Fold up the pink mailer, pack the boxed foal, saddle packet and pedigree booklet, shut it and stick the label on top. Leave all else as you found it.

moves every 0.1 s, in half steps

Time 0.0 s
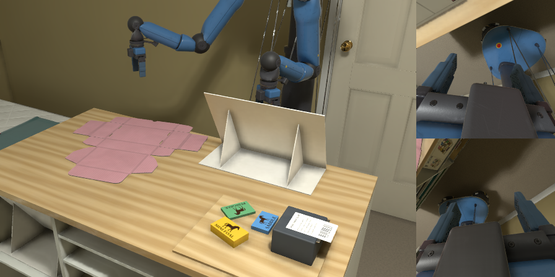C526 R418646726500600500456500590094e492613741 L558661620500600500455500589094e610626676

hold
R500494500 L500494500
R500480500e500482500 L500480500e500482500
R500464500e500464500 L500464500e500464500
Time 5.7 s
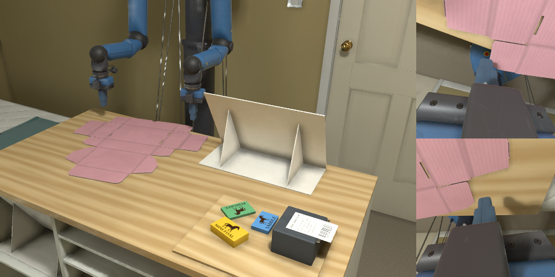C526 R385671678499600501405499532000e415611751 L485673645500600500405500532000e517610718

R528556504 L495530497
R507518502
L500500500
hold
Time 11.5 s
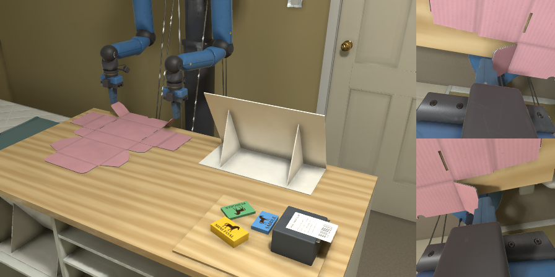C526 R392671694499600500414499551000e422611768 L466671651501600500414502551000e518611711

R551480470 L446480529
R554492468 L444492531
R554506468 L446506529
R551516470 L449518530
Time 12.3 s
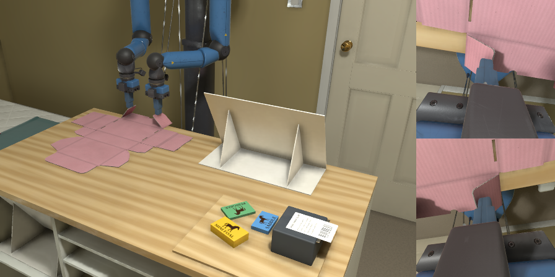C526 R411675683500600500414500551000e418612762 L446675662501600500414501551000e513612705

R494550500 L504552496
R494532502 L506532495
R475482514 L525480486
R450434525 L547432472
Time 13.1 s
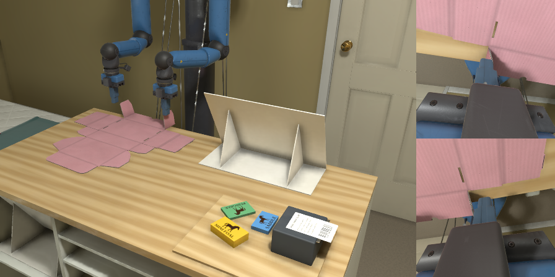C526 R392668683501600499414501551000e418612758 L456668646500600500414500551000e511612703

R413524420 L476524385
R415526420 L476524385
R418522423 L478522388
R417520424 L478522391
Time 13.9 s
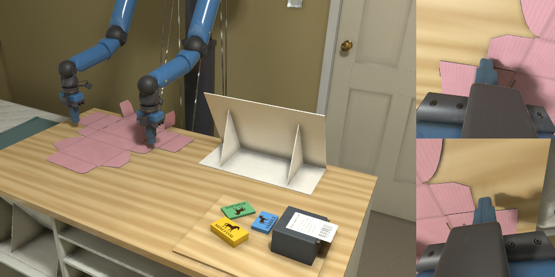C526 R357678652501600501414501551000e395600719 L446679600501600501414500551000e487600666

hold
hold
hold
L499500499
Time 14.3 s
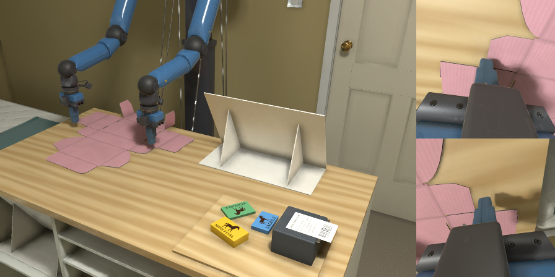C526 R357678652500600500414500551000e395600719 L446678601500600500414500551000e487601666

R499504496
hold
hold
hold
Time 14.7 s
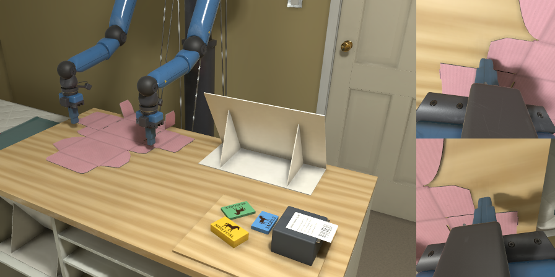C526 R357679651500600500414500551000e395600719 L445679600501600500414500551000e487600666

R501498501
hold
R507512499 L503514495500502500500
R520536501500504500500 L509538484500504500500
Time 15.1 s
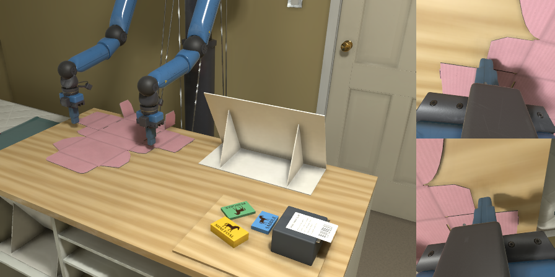C526 R358680652500600500414500551000e395600719 L446679600500600500414500551000e487600665

R523540501500506500500 L509542484500504500500
R516524500 L505524493
R509508498 L497508503
R510500496 L490500506
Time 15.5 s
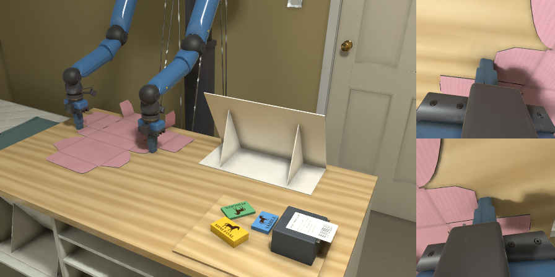C526 R361686651500600500415500553000e396599718 L447686598501600500415500553000e485598661

R509498495 L488498508
hold
R507498496 L494496502
R507492496 L496492504
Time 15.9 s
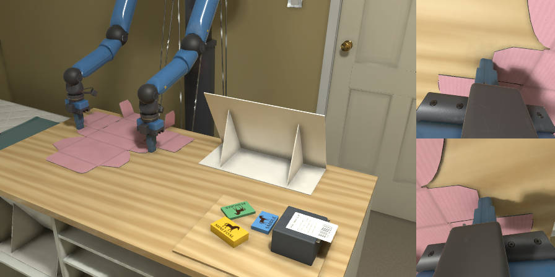C526 R362685651500600500415499553000e397599718 L446685598501600499415501553000e485598662

R507486496 L494488505
R507482496 L493482507
R510476496499500499500 L490474506
R513468494 L487470509
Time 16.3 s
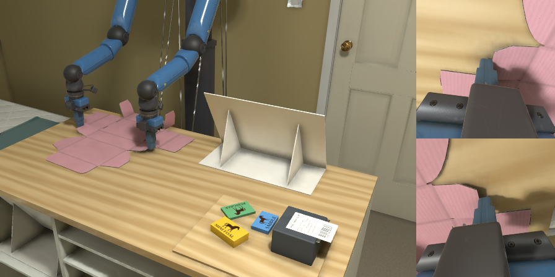C526 R362681651499600500415499553000e398600719 L445681598501600499415502553000e485599663

R518464490 L482464513
R525462486 L476460516
R534462481 L468462521
R543466476 L459466526
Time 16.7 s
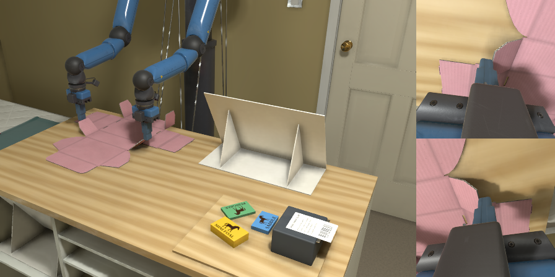C526 R367672648499600500415499553000e400601719 L441672601501600499415501553000e485600666

R549474470 L451476530
R554486468 L447488534501502501500
R556500466 L444500534
R554512468 L447512534
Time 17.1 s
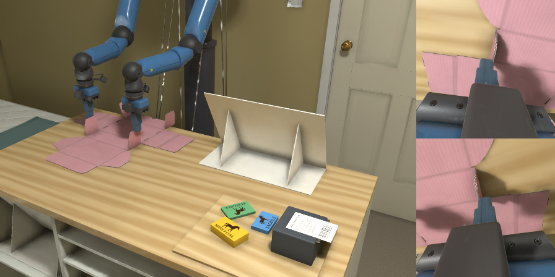C526 R378668641500600500415500553000e404600716 L430667608501600499415501553000e481600668

R547524472 L453524528
R540532475 L459532526
R526542485 L469536517
R507550496 L490546506
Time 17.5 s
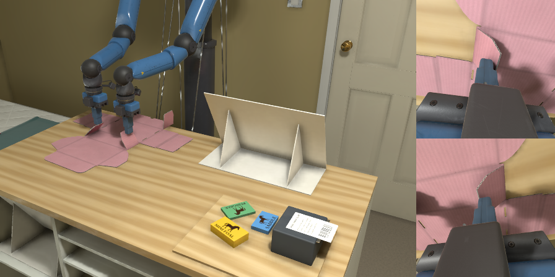C526 R387674635500600500415500553000e406598711 L422674613501600500415501553000e476598669

R496552504 L503548500
R497546505 L504542499
R487508509 L515508492
R462452523 L538452477
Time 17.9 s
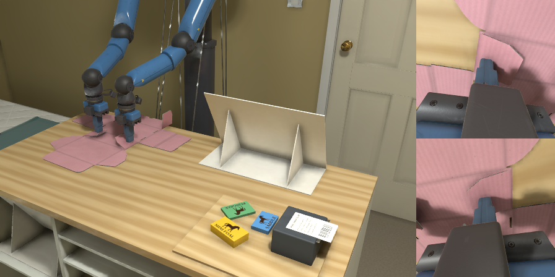C526 R385681637500600500415500553000e405597710 L423681613501600500415501553000e476597667

R445424544 L564424470
R440436564 L585434475
R440468586 L601466488
R445502600 L613502498
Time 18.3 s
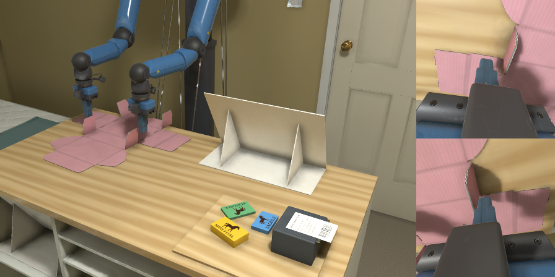C526 R372669650500600499415500553000e403604724 L440669607500600500415500553000e488603672

R448526610 L622526504
R449532612 L623532506
R449532612 L623532506
R449532612 L621530507
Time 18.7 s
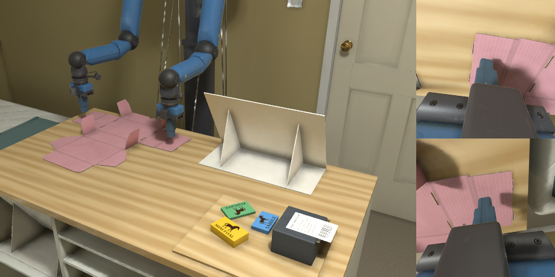C526 R361675675501600499415501553000e406609741 L468675608500600500415500553000e500608680

R459526590 L597524507
R480512544 L549512504
R495502510
hold
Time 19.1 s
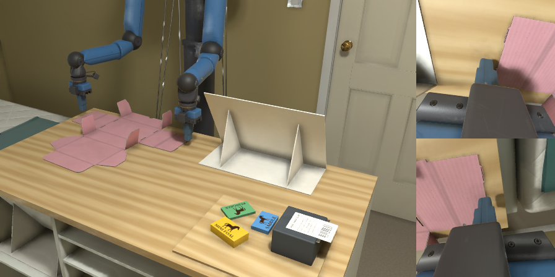C526 R356678687500600500415500553000e408611747 L481678609500600500415500553000e505610684

hold
hold
hold
R500498503
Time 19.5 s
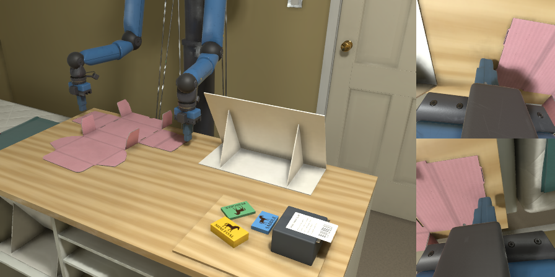C526 R356678687500600500415500553000e408611747 L481678608500600500415500553000e504610684

hold
hold
hold
R491524508500502500500 L486526499500502500500
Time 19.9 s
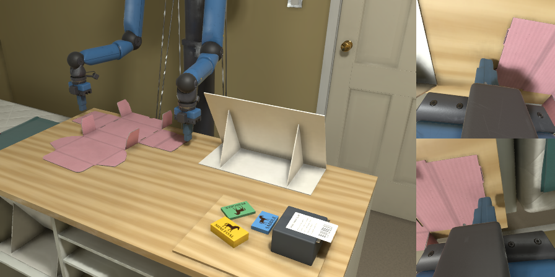C526 R356678687500600500415500553000e408611747 L481678608500600500415500553000e504610684

R484546515500504500500 L476546500
R491536511 L481536503500502500500
R500516500 L490514504
R507504496 L491502505
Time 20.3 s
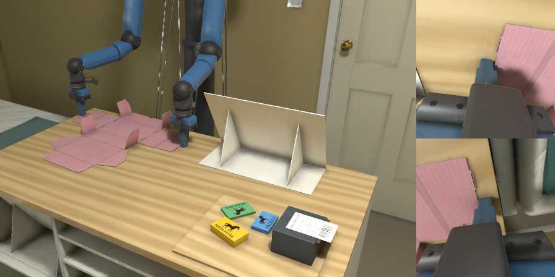C526 R354686689500600500416500555000e407610746 L476686609501600500416500555000e503609682

R510498494 L491500508
R509498495
hold
R506494498 L496494504
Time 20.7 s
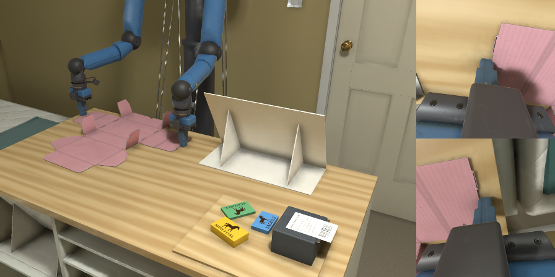C526 R355685688499600501416499555000e407610746 L476686609501600499416501554000e503609683

R506486498 L493486504
R509474495 L491474505
R515464492 L490464509
R522456489 L481456514
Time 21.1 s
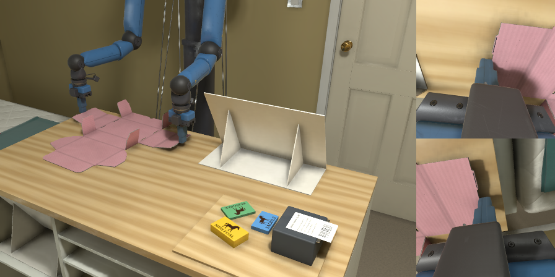C526 R356680688499600501416499555000e408611747 L475680609501600499416502554000e503609684

R523456487 L478458517
R500480503 L501482501
R472512520 L528514483
R474546515 L528544483
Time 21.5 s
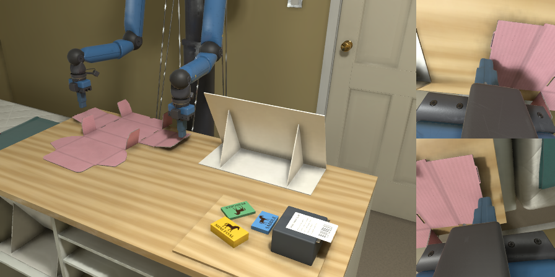C526 R355676689500600500416500555000e408611748 L476676609501600500416501555000e503610684

R488564505 L510562494
R509544495 L491546505
R522510489 L479510513
R522476489 L481476514499500501500
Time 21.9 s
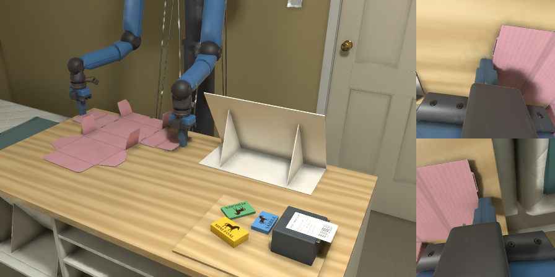C526 R355685688500600501416499555000e408610746 L476685609501600500416501554000e503609683

R523454487 L479454516
R531444483 L473444521
R538442477 L464444526
R547444472 L456444531
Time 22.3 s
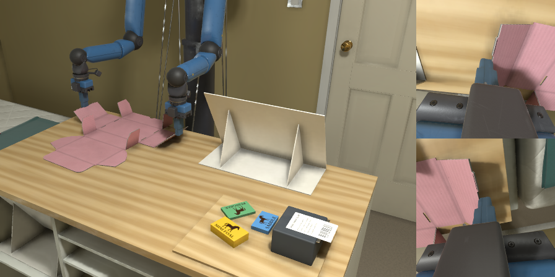C526 R360672685499600501416499554000e410611747 L471673612501600499416501554000e503610686

R553444466 L448444535
R560448462 L441450539
R563458460 L437460543
R563470460 L437470543
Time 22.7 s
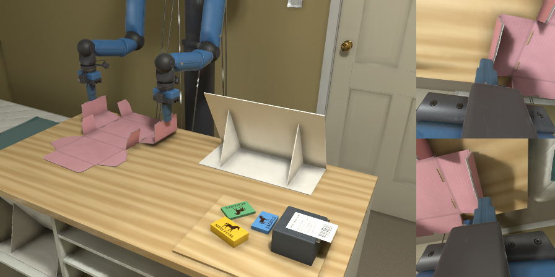C526 R373662677499600500416499555000e411611746 L458662621500600499416501554000e501610688

R563480460 L437480540
R560490462 L440490538
R549496470 L451496530
R500502500 L500500500
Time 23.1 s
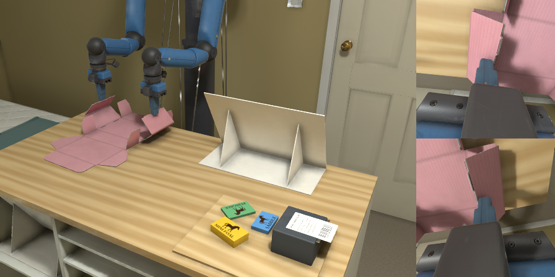C526 R385659669500600500416499555000e412610743 L446659629501600499416501554000e498610689

R449504532 L551504468
R423508549 L578510452
R415512554 L587512447
R413510556 L588508446
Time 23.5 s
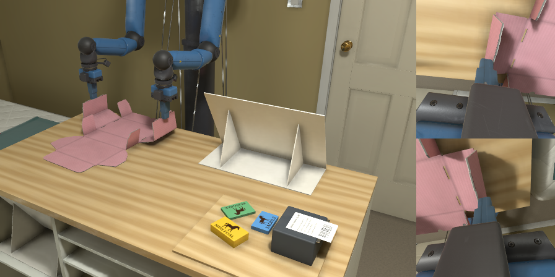C526 R371660678500600500416500555000e411611746 L460661619500600500416500554000e501610688

R418508552 L582506448
R438528539 L560528462
R463556525 L537556478
R484580512 L516580488
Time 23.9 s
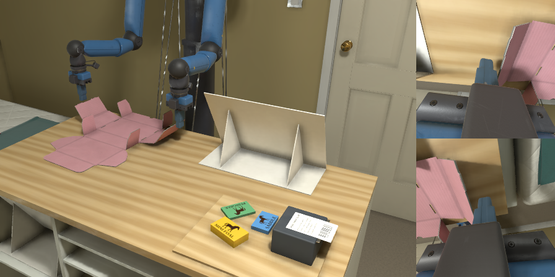C526 R358667687501600500416501555000e409611748 L473668611500600500416500555000e503610685

R499586501 L501586499
R521544487 L478544514
R541492474 L457492527
R553468469 L450468534
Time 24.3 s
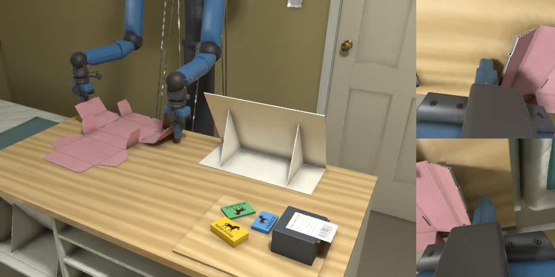C526 R361677684500600500416500555000e410611747 L469677613500600500416500555000e503610686

R553466469 L450466534
R550470469 L451472533
R547476469 L451476530
R549474467 L451474530
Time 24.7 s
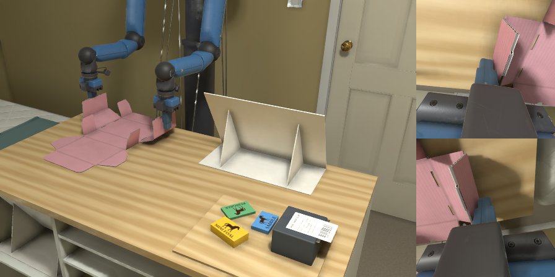C526 R373670677500600500416500555000e412611747 L458670621500600499416500555000e501610688

R549470467 L450470531
R550472469 L450472531
R540480475 L460480525
R493498504 L504498496
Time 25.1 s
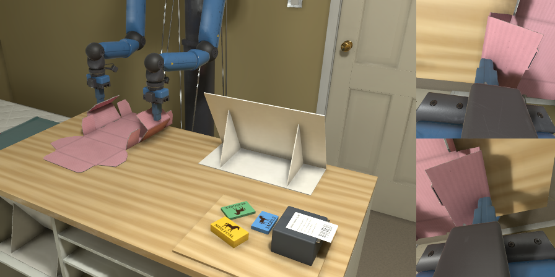C526 R383664670500600500416499555000e412610744 L448664627500600499416501554000e499610689

R446512532 L553512466
R426516547 L575516452
R425506548 L575506452
R438472539 L562470461
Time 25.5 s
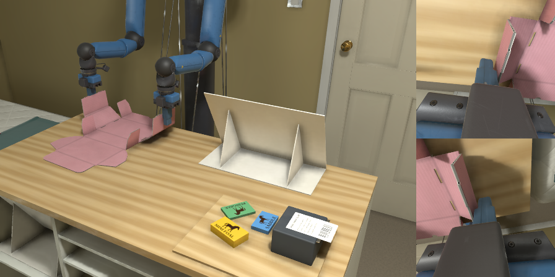C526 R369666679500600500416500555000e411611747 L462666618500600500416500555000e502610688

R462438526500494503500 L540438475500506500500
R518434500500468508500 L490438506500538500500
R578452476498440513538 L440456535499574499540
R609478481498428515500 L418484546499588499540
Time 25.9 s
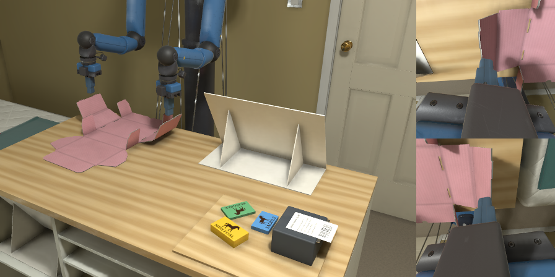C526 R373654679495600498406496533000e413611749 L460654619500600500436500577000e501610687

R621500494496426514500 L412508546500590500540
R623510500498424513500 L411520544500590500540
R622512502498424513500 L410526543500590500540
R625512502496424514500 L415538540501590501540
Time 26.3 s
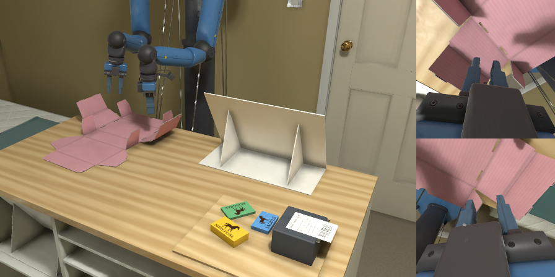C526 R400654678487599491404485477038e418612761 L440658630500600499500501600028e495609687

R623516503496424514500 L427552535501586501540
R612532505498426513500 L456574520500570500540
R597556510497428511500 L483588507500550500527
R566586517497444508500 L497558500500526503500
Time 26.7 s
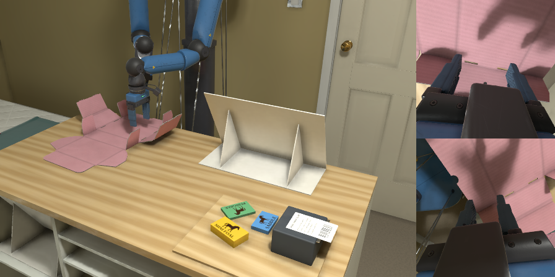C526 R425662678484597480434474430038e416611767 L430673635501600500552500585084e490608686

R533602522498462504500 L501518499
R512570516499480501500
L500500500
R500504503
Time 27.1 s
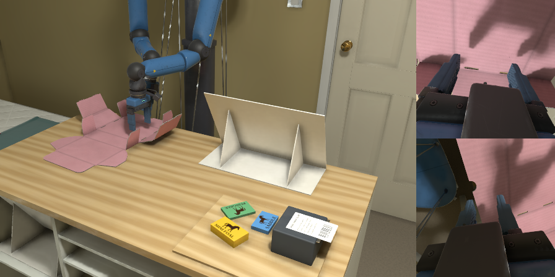C526 R429676681485596476448472420038e414611771 L430676635500600500555500584084e491608686

hold
hold
hold
R502536496 L503530497
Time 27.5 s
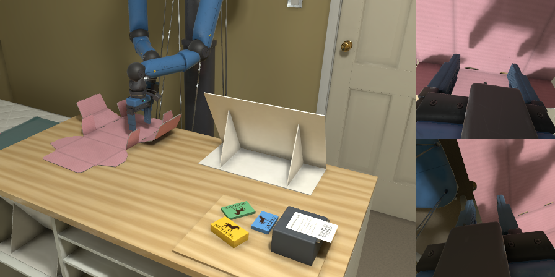C526 R429676681485596476448472420038e414611771 L430676635499600500554500584084e491608686

R505568493 L506558495
R503548495 L504552496501498499500
R500514497500498500500 L503530497
R495500494 L501512499
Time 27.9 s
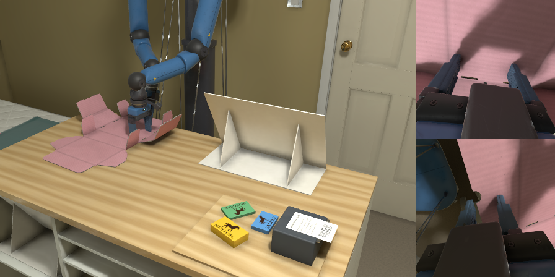C526 R430686680485596476448472419038e415611768 L430685634500600500554500584083e489607684

R492498488
R494496487
R496490493
R498480491 L503512503
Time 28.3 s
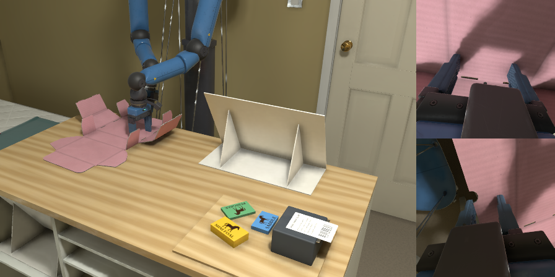C526 R428685679485596477448473419039e415611767 L430685634500600500553500585083e489607684

R496472490 L503512503500502500500
R492464485
R491460481500500500500
R489458475503500497500
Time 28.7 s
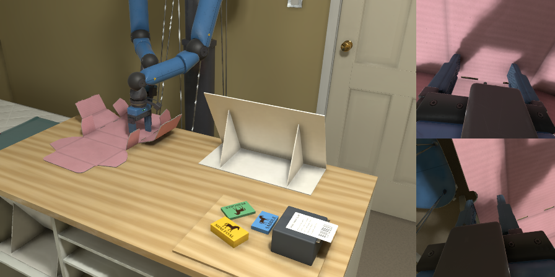C526 R427678678485596478448474419039e416611767 L430685634500600500554500584083e489607684

R485458468506500495500
R482466462513502491500
R481472458521502487500
R477480456522500486500
